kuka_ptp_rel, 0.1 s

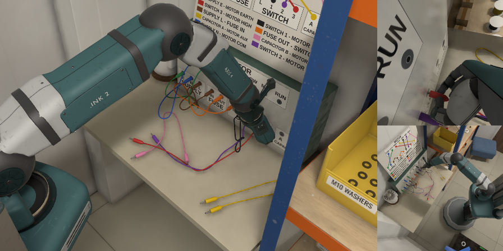R joints 35 67 78 10 108, 635 -367 873, 74 18 -65, -41 -64 -65, 0, tips 16 35 106, 19 56 108, 7 45 63. Torso joints 760. Base. Camera -258 -393 1717, 69 19 -70, 27 -96 1

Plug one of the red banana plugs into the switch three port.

PTP_REL {A1 0.02, A2 0.15, A3 -0.59, A4 0.43, A5 -0.01}
